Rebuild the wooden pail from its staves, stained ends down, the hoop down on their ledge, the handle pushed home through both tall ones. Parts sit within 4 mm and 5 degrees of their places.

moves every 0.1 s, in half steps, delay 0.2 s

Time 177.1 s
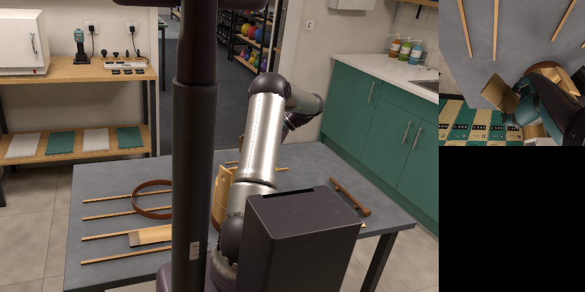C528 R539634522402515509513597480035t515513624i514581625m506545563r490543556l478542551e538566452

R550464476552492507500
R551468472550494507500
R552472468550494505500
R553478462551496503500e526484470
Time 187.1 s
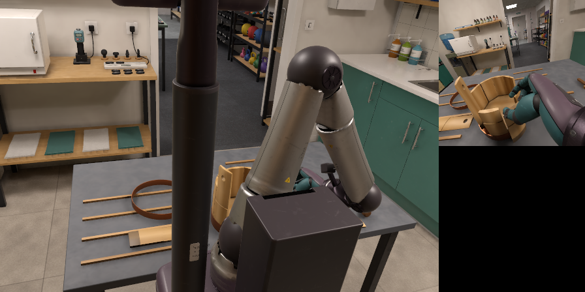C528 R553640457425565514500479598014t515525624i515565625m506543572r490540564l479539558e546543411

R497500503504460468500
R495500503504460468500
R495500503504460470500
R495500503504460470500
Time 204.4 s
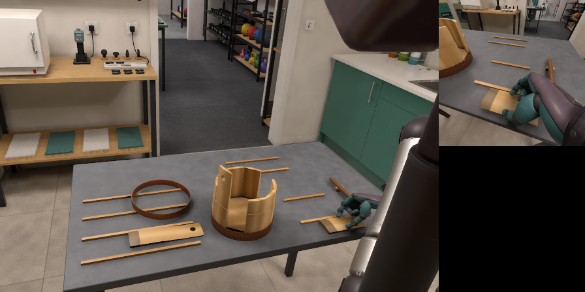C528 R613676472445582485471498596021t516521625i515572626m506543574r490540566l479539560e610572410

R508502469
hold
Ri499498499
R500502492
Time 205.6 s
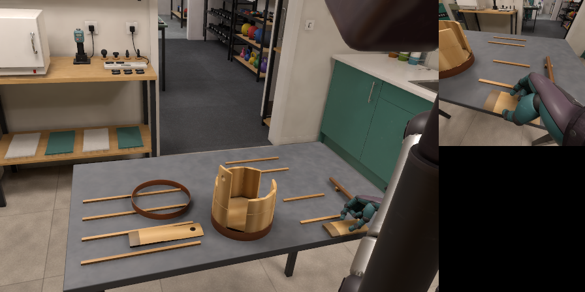C528 R612672466443582488480500598022t515521625i515571625m506543574r490540566l479539560e608565405

R441456454488546499500
R441458454488546499500
R443462455490544499500
R459474467492532498500e432458460
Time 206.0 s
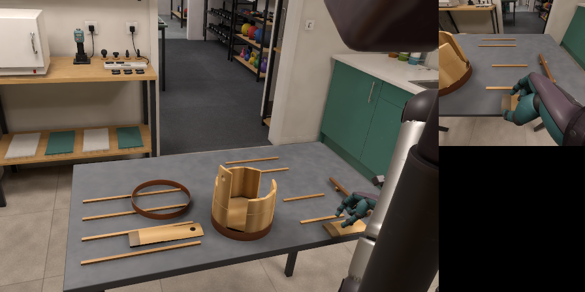C528 R602664460442582498506507600022t515521625i515573626m506543574r490540566l479539560e597552394

Re436482494
Re438500524
R499498498e444510535
Re442514541
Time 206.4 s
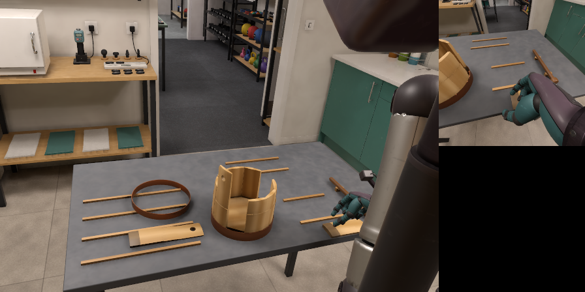C528 R597661456443582503520510597022t515521625i515573626m506543574r490540566l479539560e586547390

Re442520543
Re439524546
Re437528546
Re434534549
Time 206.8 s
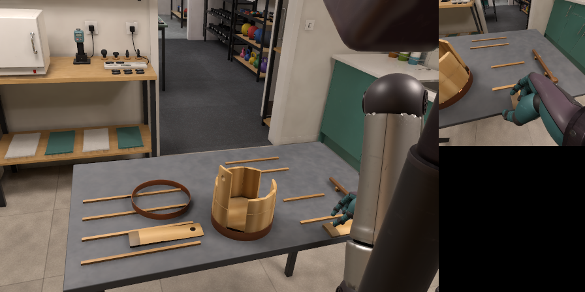C528 R597661456443582503520510597022t515521625i515573626m506543574r490540566l479539560e577550397

Re433540551
Re431546553
Re431554553
Re430562555
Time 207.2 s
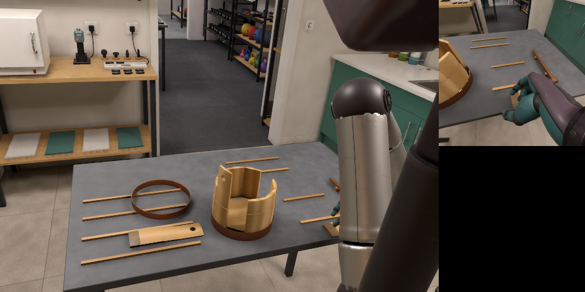C528 R597661456443582503520510598022t515521625i515573626m506543574r490540566l479539560e566555405

R493496494500504502500t500509500i500493500e428556541
R476486481496518501500t500512500e420522498
R457476466492532500500t500506500i500493500e412482449
R442468459490542499500t500505500i500493500e406454408
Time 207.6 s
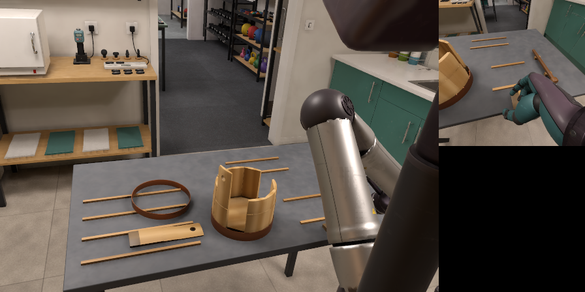C528 R597661455443582503521511597017t515525625i515570626m506543574r490540566l479539560e557563411

R437468455490546499500t500504499i500493499m500500499r500500499l500500499e406448383
R435470457488546499500t500501499i500497499l500500499e405454369
R432474458488546497500t500501500m500501500r501500500l500500501e406464359
R429478461488546497500i500501500m500500501l500500501e405480354
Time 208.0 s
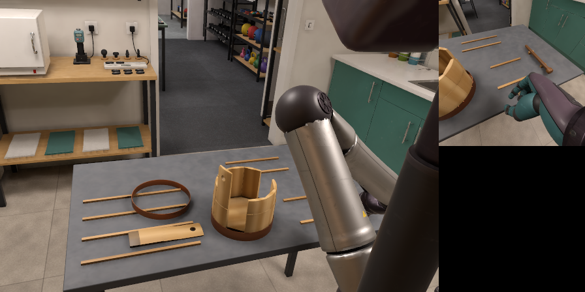C528 R587656449446583513546516588004t515533624i516560625m506543574r490540566l479539559e538556395

R426482465490546498500e401500353
R423488468494546499500r499500500
R423492470500546498500r499500500
R424496475509546498500
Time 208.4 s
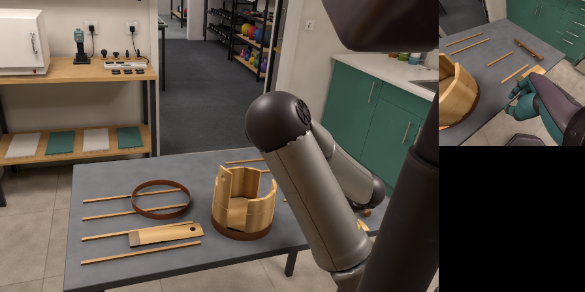C528 R575653443452585522567520571005t515532625i516561625m506544575r491540566l479539560e522555371

R423500476516544496500
R424504481519544497500
R424508483522542495500e427604356
R425512487521542497500e423642365
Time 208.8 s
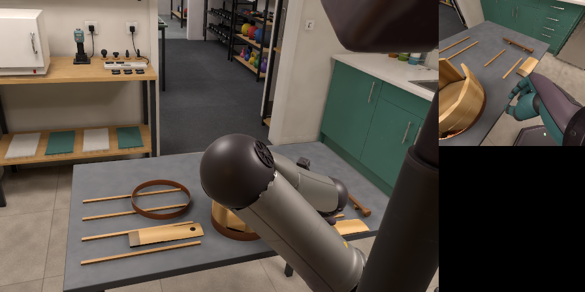C528 R562652440462584538584514553005t515532625i516561625m506544575r490540566l478539560e507565347

R426516492521542497500
R427520496521542497500
R428524498521544497500
R430526501521546497500
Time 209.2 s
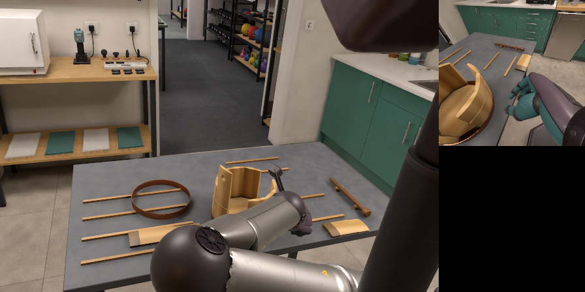C528 R550655439475579555594507534005t515532625i516561625m506544575r490540566l478539560e495592325

R431528503521546497500
R431530503522546495500
R431532505522546495500
R431532505522546495500
